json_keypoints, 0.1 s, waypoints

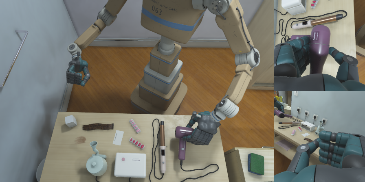R 602 -274 994, 62 78 -6, 76 -57 31, 0, tips 0 0 180, 43 9 145, 14 9 145, -14 9 145, -43 9 145. L 500 429 900, 46 -31 -83, -82 -50 -27, 63, tips 0 44 179, 43 -44 183, 14 -44 183, -14 -44 183, -43 -44 183. Camera 906 357 1949, -40 -29 -87, -54 84 -3
{"right": {"points": [528.3, -368.3, 1001.7, 594.9, -268.5, 991.3, 610.1, -280.0, 997.5], "thumb": [0.0, -0.2, 180.4], "index": [42.7, 9.4, 145.0], "middle": [14.2, 9.4, 145.0], "ring": [-14.2, 9.4, 145.0], "little": [-42.7, 9.4, 145.0]}, "left": {"points": [444.9, 466.8, 999.5, 466.4, 408.6, 888.8, 534.3, 449.8, 911.1], "thumb": [0.0, 44.2, 179.3], "index": [42.7, -44.1, 183.3], "middle": [14.2, -44.2, 183.4], "ring": [-14.2, -44.1, 183.3], "little": [-42.7, -44.0, 183.3]}}

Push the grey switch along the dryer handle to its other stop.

{"right": {"points": [561.2, -327.3, 1023.1, 616.1, -220.7, 1011.4, 632.8, -230.7, 1015.9], "thumb": [0.0, 0.4, 180.5], "index": [42.7, 9.3, 144.7], "middle": [14.2, 9.2, 145.2], "ring": [-14.2, 9.2, 145.2], "little": [-42.7, 9.3, 144.7]}, "left": {"points": [442.8, 459.1, 1051.1, 472.7, 406.1, 942.1, 529.4, 437.8, 963.7], "thumb": [0.0, 16.0, 172.0], "index": [42.7, -29.4, 181.1], "middle": [14.2, -29.1, 181.0], "ring": [-14.2, -29.0, 181.0], "little": [-42.7, -29.3, 181.1]}}
